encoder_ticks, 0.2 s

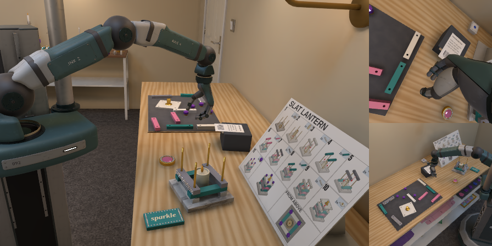R joints -87 58 52 70 46, 64 641 123, -46 -40 -80, 60 52 -60, 35, tips 15 22 125, 21 72 125, 4 72 125. Torso joints 615. Base. Camera 890 -116 545, -70 60 -39, 64 77 5
1062,2708,2645,2840,2568,35,15,22,125,21,72,125,4,72,125,615,0,0,2048

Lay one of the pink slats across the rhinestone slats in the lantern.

1062,2708,2645,2840,2568,35,15,22,125,21,73,126,4,72,125,615,-49,0,2042
